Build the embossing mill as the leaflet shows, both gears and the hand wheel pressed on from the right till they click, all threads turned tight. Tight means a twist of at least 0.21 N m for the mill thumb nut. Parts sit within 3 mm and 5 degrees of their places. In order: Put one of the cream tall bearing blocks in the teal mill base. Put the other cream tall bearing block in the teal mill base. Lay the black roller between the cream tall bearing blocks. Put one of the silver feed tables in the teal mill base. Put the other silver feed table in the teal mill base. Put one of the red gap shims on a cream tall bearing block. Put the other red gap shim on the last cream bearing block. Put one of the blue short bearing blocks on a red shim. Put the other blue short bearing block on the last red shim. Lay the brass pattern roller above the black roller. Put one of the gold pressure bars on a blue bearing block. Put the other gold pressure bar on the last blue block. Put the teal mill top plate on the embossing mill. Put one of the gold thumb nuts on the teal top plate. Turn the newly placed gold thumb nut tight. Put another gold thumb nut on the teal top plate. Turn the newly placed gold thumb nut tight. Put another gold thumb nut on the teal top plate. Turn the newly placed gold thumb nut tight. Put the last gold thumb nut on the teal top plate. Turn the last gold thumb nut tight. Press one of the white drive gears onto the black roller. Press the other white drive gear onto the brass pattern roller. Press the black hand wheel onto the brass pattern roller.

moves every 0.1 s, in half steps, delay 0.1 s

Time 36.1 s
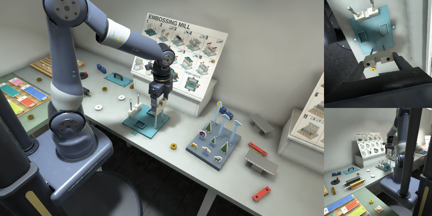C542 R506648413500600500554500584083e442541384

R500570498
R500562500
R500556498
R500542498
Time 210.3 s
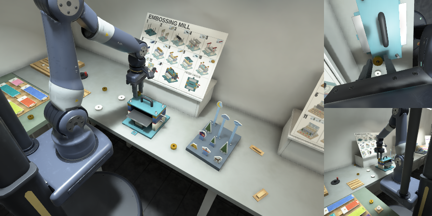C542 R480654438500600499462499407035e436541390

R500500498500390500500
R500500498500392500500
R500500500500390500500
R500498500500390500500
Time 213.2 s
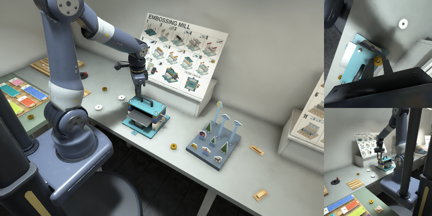C542 R480654438499600501477499597025e436541390

R500500500500606500500
R500500500500612500500
R500500498500614500500
R500500498500616500500
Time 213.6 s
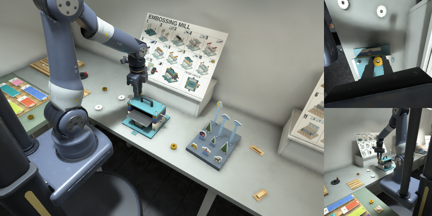C542 R480654438500600501548499588025e436541389

R500500498500614500500
R500500498500616500500
R500500498500616500500
R500500498500616502500
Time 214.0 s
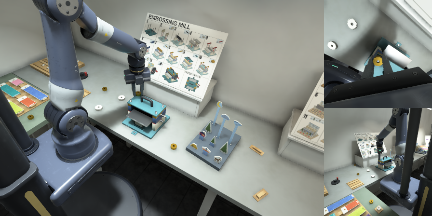C542 R480654438501600500598499519025e436541390

R500500498500616502500
R498500498500616500500
R498500498502616500500
R498500498502616500500
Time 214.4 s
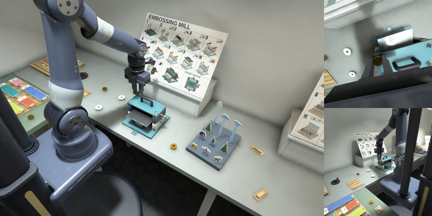C542 R480654438501600500578499437025e436541390

R498500498500616502500
R498500498502616502500
R498500498502612502500
R498500498500594502500
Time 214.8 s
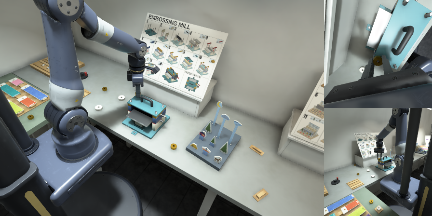C542 R480654438501600499502499400025e436541390

R498500500500572500500
R498500500500556500500
R498500500500544500500
R498500500500534502500
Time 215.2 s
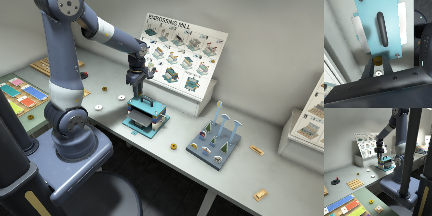C542 R480654438500600499446500416025e436541390

R498500500500526502500
hold
R498500498500506500500
hold
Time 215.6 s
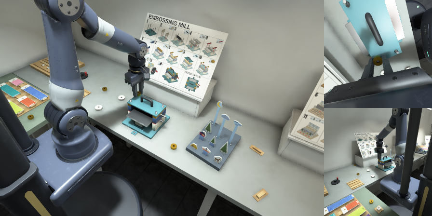C542 R480654438500600499433499426025e436541390

hold
R500500500500500500500
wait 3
R500500500500500500510
R500500500500502500500
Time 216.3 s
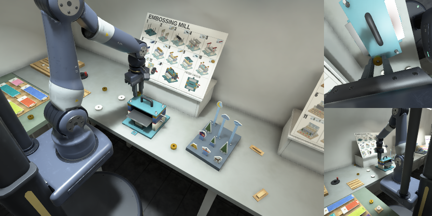C542 R480654438500600499433500426026e436541390

R500498500502504500500
R500498498
hold
hold
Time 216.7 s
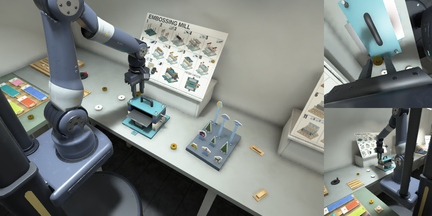C542 R480654438500600500432500427035e436541390

R500484500
R498468502
R491458506500496500500
R478460516500488500500
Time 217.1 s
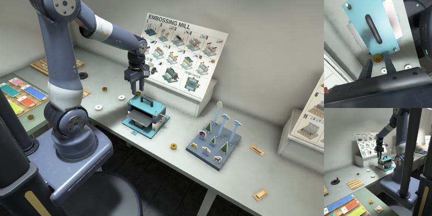C542 R480649439500600500432500427035e435540388

R453480539500476500500
R427508562500462500507
R412528575500450502500
R407540580500440502500
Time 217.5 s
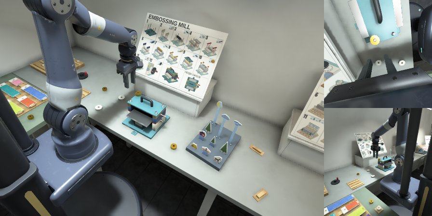C542 R468647449501600500450500414041e431540388

R405548582500432500500
R405550580500430500500
R408552578502432502500
R412556577502438502500
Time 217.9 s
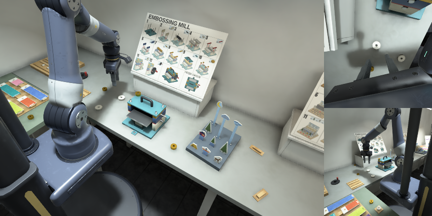C542 R447657467501600499498499400042e431543402

R417558570502446502500
R430556559502458500500
R453548539502472500500
R475534519502484502500
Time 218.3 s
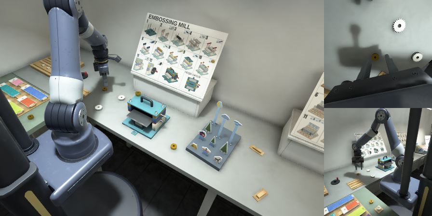C542 R430670481501600499534499406042e426550419

R492518507
hold
hold
hold
hold
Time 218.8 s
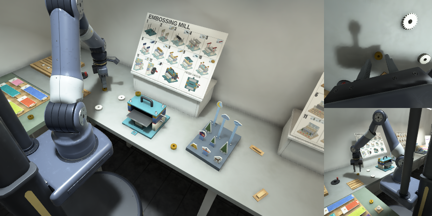C542 R428673482500600500538500408042e425553424

hold
R502498498
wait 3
R500506498500506500500
R501516496500510500500
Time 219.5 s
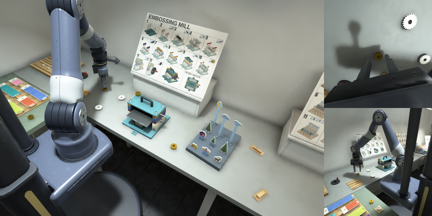C542 R428673482500600500537500407042e425553424

R501528496500516500500
R501534496500518500500
R500530498500512500500
R500518498
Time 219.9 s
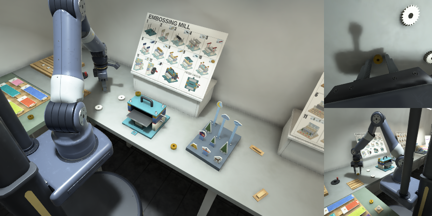C542 R428680482500600499527499404042e426555428

R500508498
hold
hold
R500498498502500500473
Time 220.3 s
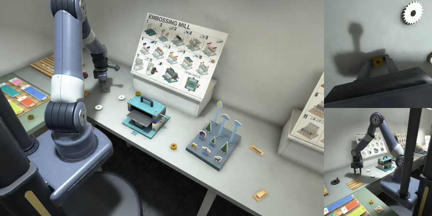C542 R428682482500600499526499403042e426556429

hold
hold
hold
hold
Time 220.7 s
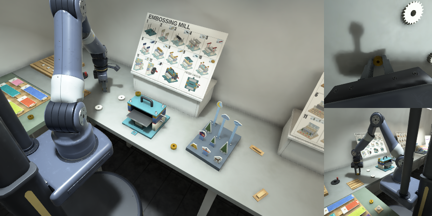C542 R428682482500600500526500403027e426556429

hold
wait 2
R501484496500496500500
R506466491500488500500
R522446472500468500500
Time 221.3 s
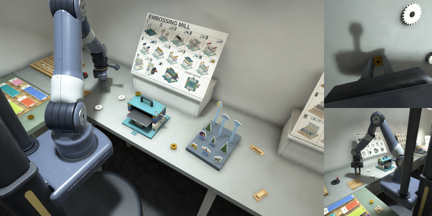C542 R428680482500600500528500404027e426555428

R539432449500446500500
R549436435500430500500
R554444430500420498500
R553454432500416498500
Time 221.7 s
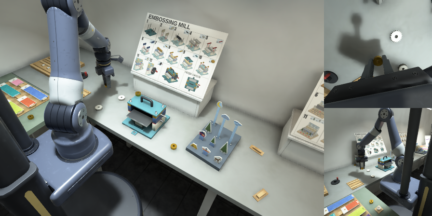C542 R437666471500600501567501425027e428547414

R551460435498416500500
R548462437498414500500
R548464437500414498500
R551466435500416498500
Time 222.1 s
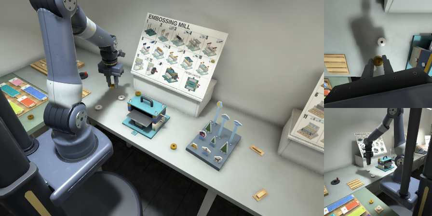C542 R448657457500600501598501481027e430542398

R553466434498414498500
R553466432498414498500
R558466429500414500500
R559470423498422500500
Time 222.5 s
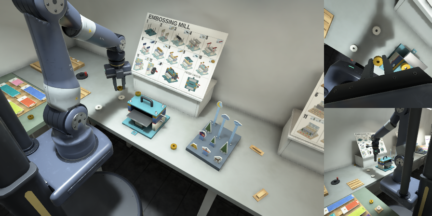C542 R459650442500600501590500544027e428539384

R559476425498432498500
R544494446498454498500
R527508467498474500500
R513508486
